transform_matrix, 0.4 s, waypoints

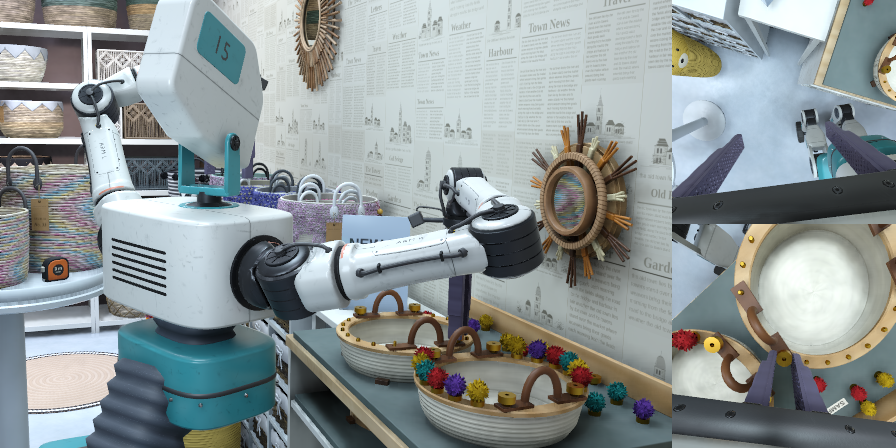R 398 -288 908, 0 0 -100, 95 32 0, 24. L 327 296 1156, 0 0 -100, 0 -100 0, 128. Base. Camera -646 -1027 1274, 70 70 -14, 71 -70 2
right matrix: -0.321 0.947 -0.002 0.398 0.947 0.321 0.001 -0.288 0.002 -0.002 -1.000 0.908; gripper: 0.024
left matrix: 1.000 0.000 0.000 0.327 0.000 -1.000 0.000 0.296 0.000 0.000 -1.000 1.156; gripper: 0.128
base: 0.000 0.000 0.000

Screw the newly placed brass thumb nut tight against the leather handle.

right matrix: -0.320 0.947 0.001 0.400 0.947 0.320 0.000 -0.288 0.000 0.001 -1.000 0.908; gripper: 0.039
